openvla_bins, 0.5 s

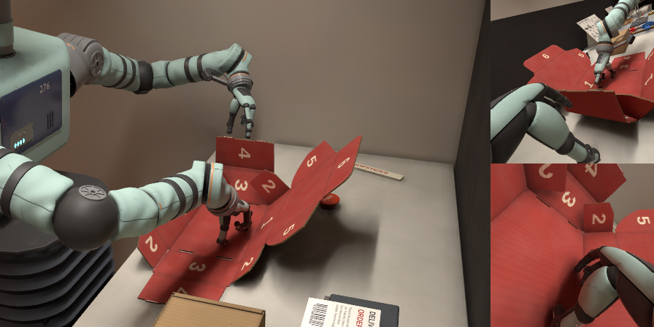R -20 156 1187, 1 90 44, 63 -35 70, 38, tips 12 5 94, 13 73 95, 5 37 62. L -16 -78 1379, -19 98 8, -56 -17 81, 48, tips 12 2 104, 12 -80 105, 5 -37 62. Base. Camera 1467, 0 -90 -44

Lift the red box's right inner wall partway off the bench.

128 128 128 128 128 128 70 128 128 128 128 128 128 128 128 128 118 127 53 187 96 88 92 128 118 125 129 137 127 128 128 128 128 128 128
